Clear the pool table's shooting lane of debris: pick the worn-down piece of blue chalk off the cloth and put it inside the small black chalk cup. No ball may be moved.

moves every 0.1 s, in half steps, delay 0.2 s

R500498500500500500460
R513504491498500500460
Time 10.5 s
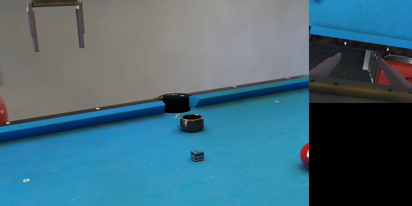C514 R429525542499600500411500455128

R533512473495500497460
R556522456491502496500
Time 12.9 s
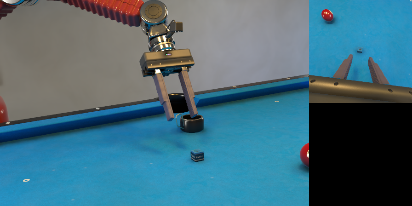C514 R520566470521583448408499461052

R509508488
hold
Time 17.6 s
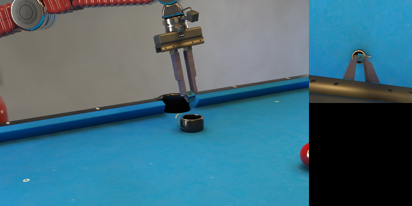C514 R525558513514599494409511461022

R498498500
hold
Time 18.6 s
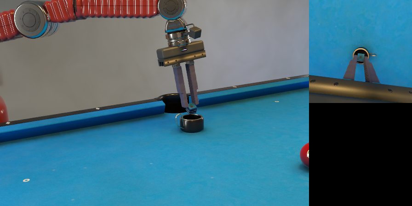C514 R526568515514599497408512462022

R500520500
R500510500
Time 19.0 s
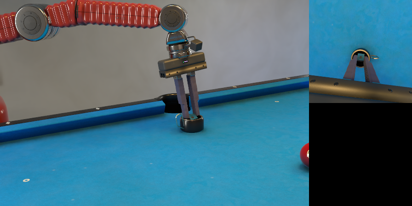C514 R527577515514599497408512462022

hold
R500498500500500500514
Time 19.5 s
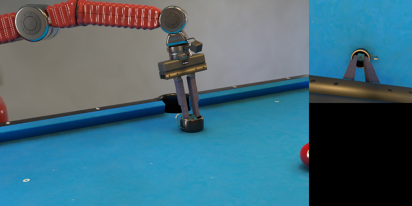C514 R527577515514599497408512462022

hold
hold
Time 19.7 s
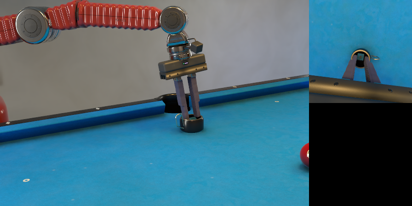C514 R527577515514599498408512462030

hold
hold
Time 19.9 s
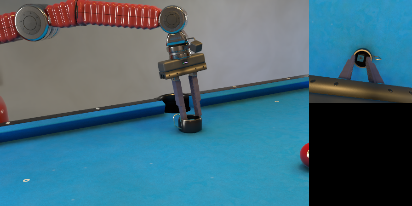C514 R527577515514599498408512462032

hold
R500486500
R500470500
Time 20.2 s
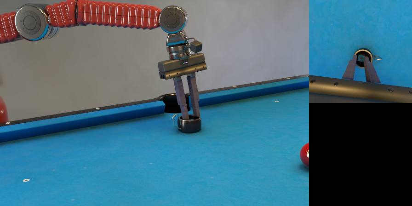C514 R527577515514599498408512462025

R498452500
R494442501
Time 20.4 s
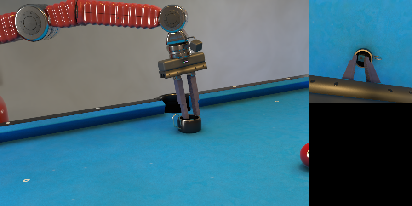C514 R527575515514599498408512462025

R491426502
R487416503500500500535
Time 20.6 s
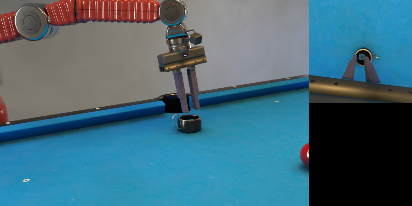C514 R527572515514599498408512462025

R478420505
R474432506
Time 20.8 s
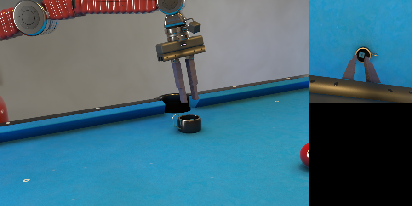C514 R526562515514599498408512462025

R483460504
R491484502
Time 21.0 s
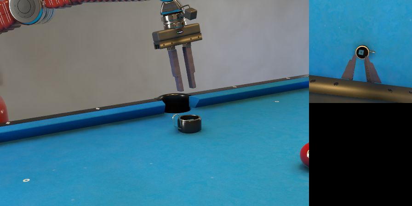C514 R523554516514599497408512462032

hold
R500496500
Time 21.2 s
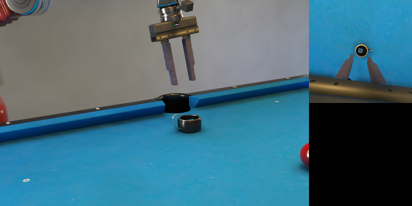C514 R522551516514599498408512462050

hold
hold
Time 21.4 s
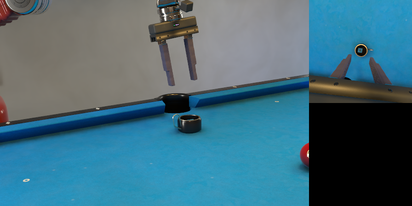C514 R522551516514599498408512462060

hold
hold
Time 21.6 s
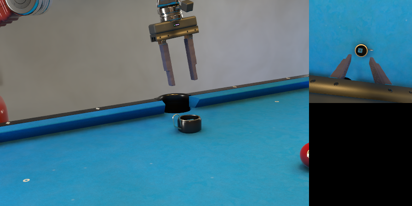C514 R522551516514599498408512462060

hold
hold
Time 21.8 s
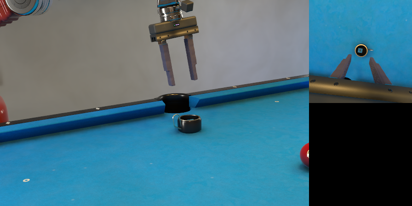C514 R522551516514599498408512462060

hold
hold
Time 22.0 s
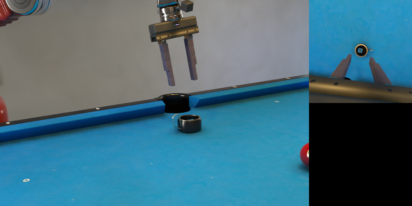C514 R522551516514599498408512462060

hold
hold
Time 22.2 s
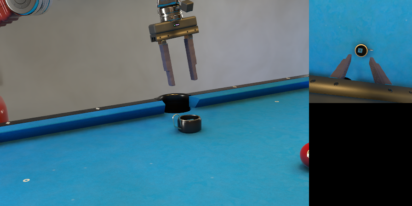C514 R522551516514599498408512462060

done
